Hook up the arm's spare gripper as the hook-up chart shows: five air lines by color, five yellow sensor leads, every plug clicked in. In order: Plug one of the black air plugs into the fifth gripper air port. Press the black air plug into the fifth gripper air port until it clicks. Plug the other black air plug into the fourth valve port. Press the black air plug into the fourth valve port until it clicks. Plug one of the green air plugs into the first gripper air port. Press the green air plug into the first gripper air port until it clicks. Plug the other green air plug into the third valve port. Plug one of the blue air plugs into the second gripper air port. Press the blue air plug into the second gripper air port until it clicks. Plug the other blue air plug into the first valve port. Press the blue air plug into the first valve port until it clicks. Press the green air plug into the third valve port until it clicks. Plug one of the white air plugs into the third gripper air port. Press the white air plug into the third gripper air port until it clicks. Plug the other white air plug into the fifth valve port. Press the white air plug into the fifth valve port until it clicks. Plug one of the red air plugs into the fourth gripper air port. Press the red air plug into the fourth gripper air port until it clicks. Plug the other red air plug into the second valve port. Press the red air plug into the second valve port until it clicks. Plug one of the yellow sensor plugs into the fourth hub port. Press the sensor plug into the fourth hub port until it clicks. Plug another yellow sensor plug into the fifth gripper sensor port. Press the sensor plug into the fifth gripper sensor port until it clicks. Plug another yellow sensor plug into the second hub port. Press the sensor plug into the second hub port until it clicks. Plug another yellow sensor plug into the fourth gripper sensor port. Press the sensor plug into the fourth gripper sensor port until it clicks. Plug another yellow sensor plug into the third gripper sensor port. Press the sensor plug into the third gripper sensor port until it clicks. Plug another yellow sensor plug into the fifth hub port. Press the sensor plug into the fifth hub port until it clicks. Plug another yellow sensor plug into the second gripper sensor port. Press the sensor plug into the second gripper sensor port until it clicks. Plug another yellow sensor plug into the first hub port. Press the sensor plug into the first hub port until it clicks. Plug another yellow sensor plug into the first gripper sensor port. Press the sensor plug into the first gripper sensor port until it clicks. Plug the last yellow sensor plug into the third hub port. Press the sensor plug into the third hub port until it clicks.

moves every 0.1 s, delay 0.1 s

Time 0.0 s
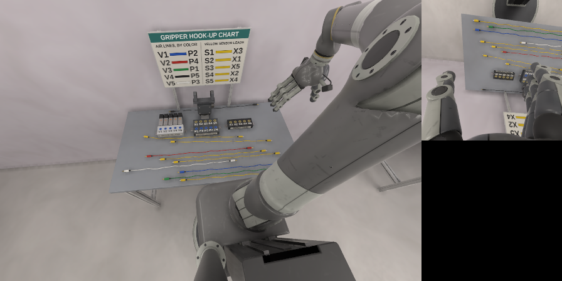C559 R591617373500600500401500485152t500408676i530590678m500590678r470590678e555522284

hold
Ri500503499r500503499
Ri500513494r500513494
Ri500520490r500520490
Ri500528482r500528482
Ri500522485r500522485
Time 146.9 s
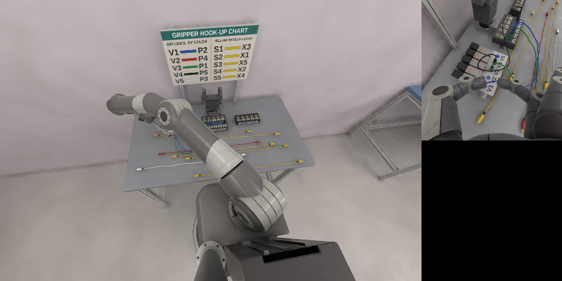C559 R431688405562573530547496412020t500477658i530625657m500520660r470625657e470604340

R514530505
R514526505
R513519506500500500500
R511513505
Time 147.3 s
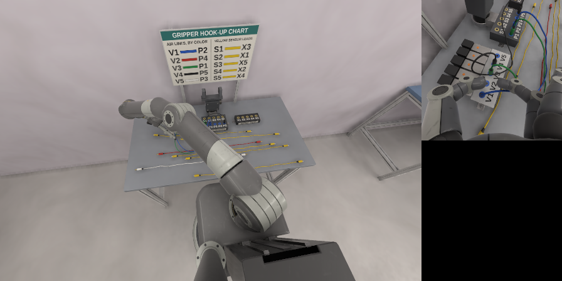C559 R437700407563573528544496410020t500477658i530625657m500520660r470625657e472610342

R508508503
R504503502
R501501501
hold
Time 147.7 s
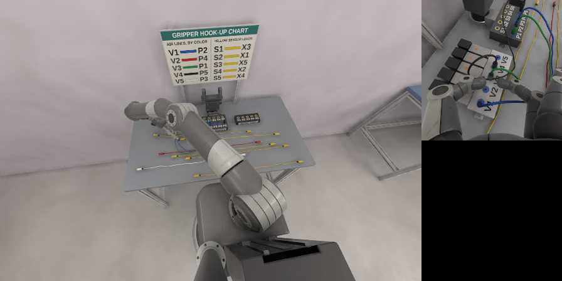C559 R441705409563573528544496410020t500477658i530625657m500520660r470625657e474612344

hold
hold
R502501500
R504503501
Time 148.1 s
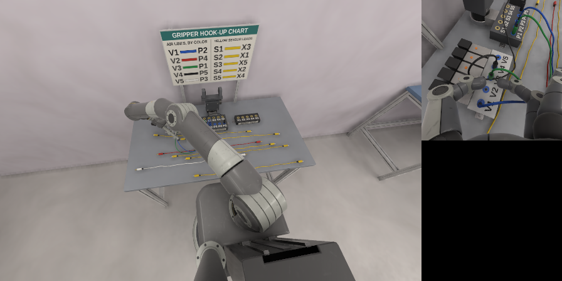C559 R441706409563573528544496410020t500477658i530625657m500520660r470625657e474612344

R505506502
R507508503
R507509503
R507508503500500501500
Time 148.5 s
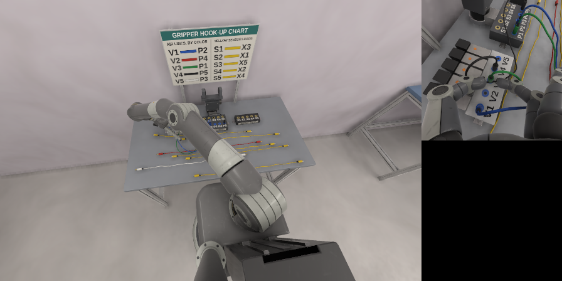C559 R444709410563573528544496410020t500477658i530625657m500520660r470625657e475613345

R506506503
R504504502
R502503500
hold
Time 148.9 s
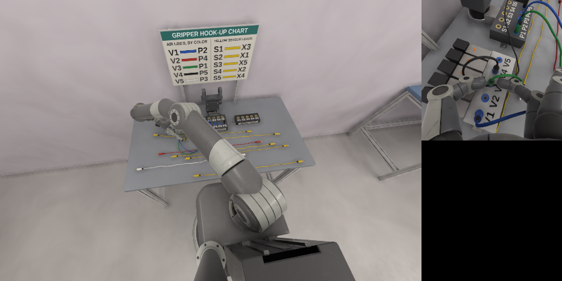C559 R446711411562573528544496410020t500477658i530625657m500520660r470625657e476613346

hold
hold
Rt500505500m500495500
hold
Rt500505500m500495500
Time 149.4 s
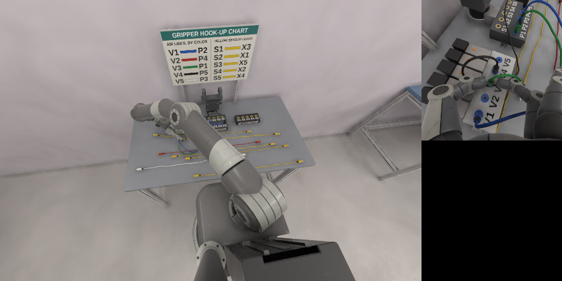C559 R446711411562573528544496410016t500479658i530625657m500518660r470625657e476613346

Rt500504500m500495500
Rt500498500m500495500
Rt500502498m500495497r500499501
Rt500509494i500497503m500485491r500495504
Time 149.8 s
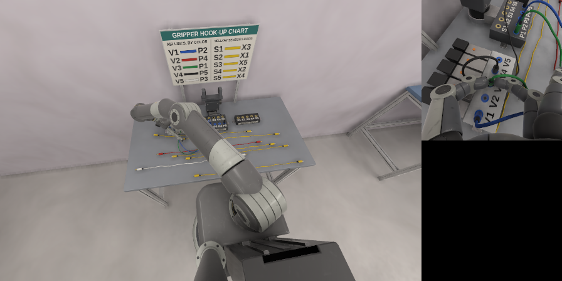C559 R446711411562573528544496410010t500481658i530625657m500514661r470625657e476613346

Rt500517490i500493506m500477484r500493506
Rt500518490i500491508m500475483r500493506
Ri500492506r500492506
Ri500492506m500475483r500492506
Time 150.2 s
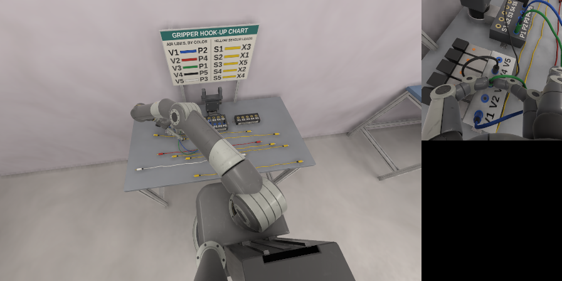C559 R446711411562573528544496410006t500483657i530618663m500512659r470618663e476613346

Ri500493505m500474483r500492506
Ri500497502r500492505
Rr500492505
Rt500517490i500501499r500493504
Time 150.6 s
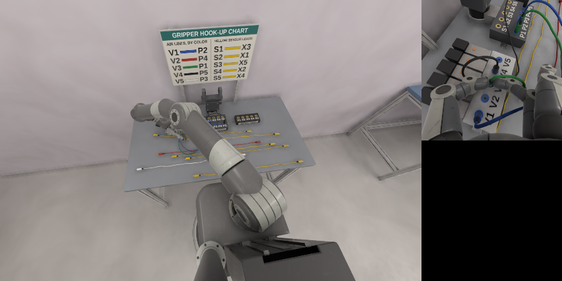C559 R446711411562573528544496410006t500483657i530606671m500512659r470608670e476613346

Rr500492504
hold
Rr500494503
Rr500494503
